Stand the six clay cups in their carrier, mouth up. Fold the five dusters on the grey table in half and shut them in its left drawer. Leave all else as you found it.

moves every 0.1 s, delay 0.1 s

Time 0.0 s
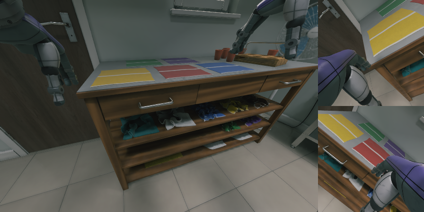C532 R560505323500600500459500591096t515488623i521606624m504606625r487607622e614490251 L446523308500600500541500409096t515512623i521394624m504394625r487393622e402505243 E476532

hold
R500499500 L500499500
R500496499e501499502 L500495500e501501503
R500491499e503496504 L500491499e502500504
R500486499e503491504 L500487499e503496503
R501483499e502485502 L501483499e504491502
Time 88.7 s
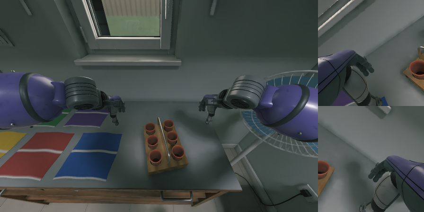C542 R552587334500600500500500600061t515509624i523585625m507585625r490540566e614548265 L455588333500600500499500400061t515492624i524416626m506415625r490460566e389529271 E500542

R500500500 L501500500
hold
hold
hold
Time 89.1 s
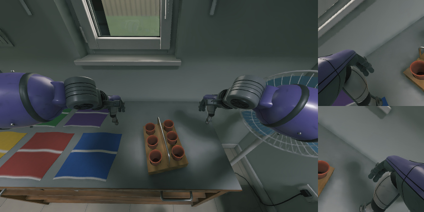C542 R552587334500600500501500600061t515509624i523585625m507585625r490540566e614548265 L455588333500600500499500400061t515492624i524416626m506415625r490460566e388529271 E500542

L501501499
hold
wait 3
B499502500
B498504500
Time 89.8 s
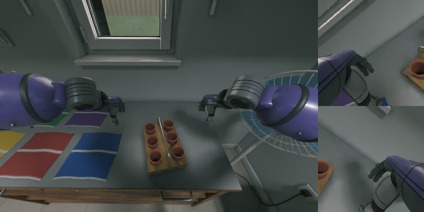C542 R552587334500600500500500600061t515509624i523585625m507585625r490540566e614548265 L455588333500600500499500400061t515492624i524416626m506415625r490460566e388529271 E500542

L499500500 B497507500
B497509500
B496512500
B495514500
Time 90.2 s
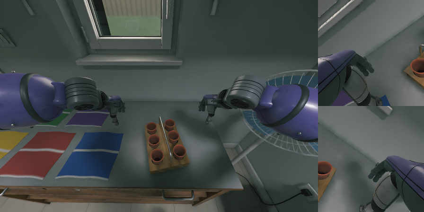C542 R552587334500600500500500600061t515509624i523585625m507585625r490540566e613548265 L455588333500600500499500400061t515492624i524416626m506415625r490460566e388529271 E500542

B494516500
B493518500
B492520500
B492522500
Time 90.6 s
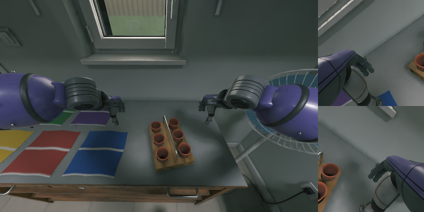C542 R552587334500600500500500600061t515509624i523585625m507585625r490540566e614548265 L455588333500600500499500400061t515492624i524416626m506415625r490460566e388529271 E500542

B491524500
B490526500
B489528500
B489529500
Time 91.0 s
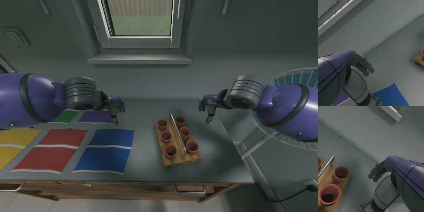C542 R552588334499600500500500600061t515509624i523585625m507585625r490540566e613548265 L455588333500600500499500400061t515492624i524416626m506415625r490460566e388529271 E500542

B489531500
B488533501
B487534501
B486536500
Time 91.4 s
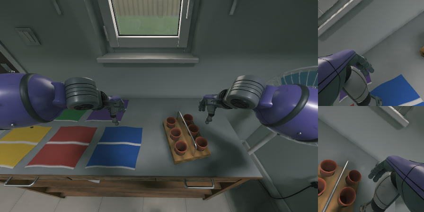C542 R552588334499600500500500600061t515509624i523585625m507585625r490540566e613548265 L455588333500600500499500400061t515492624i524416626m506415625r490460566e388529271 E500542

B486537500
B486538500
B486539500
B485540500
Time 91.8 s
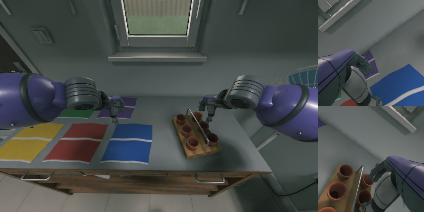C542 R552587334500600500500500600061t515509624i523585625m507585625r490540566e614548265 L455588333500600500499500400061t515492624i524416626m506415625r490460566e388529271 E500542

B485540500
B484541500
B484542500
B484542500
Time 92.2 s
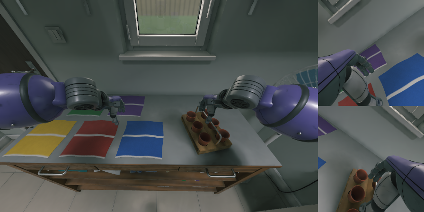C542 R552587334500600500500500600061t515509624i523585625m507585625r490540566e613548265 L455588333500600500499500400061t515492624i524416626m506415625r490460566e388529271 E500542

B484541500
B484542500
B484542501
B484542501
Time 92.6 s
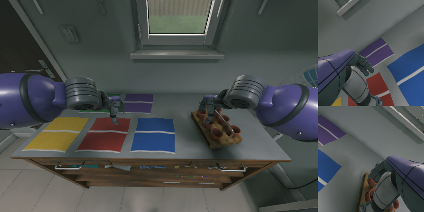C542 R552587334500600500500500600061t515509624i523585625m507585625r490540566e613548265 L455588333500600500499500400061t515492624i524416626m506415625r490460566e388529271 E500542

B484542500
B485541500
B485541500
B485540500
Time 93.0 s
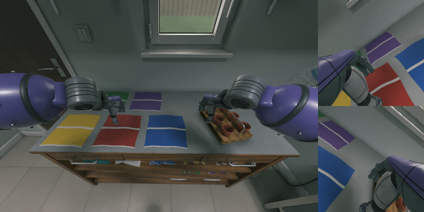C542 R552587334500600500501500600061t515509624i523585625m507585625r490540566e613548265 L455588333500600500499500400061t515492624i524416626m506415625r490460566e388529271 E500542

B485540500
B486538500
B486537500
B486536500
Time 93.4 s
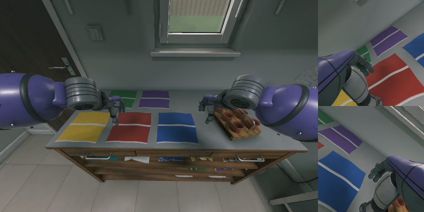C542 R552587334500600500501500600061t515509624i523585625m507585625r490540566e614548265 L455588333500600500499500400061t515492624i524416626m506415625r490460566e388529271 E500542

B487535500
B487533500
B488532501
B489530501
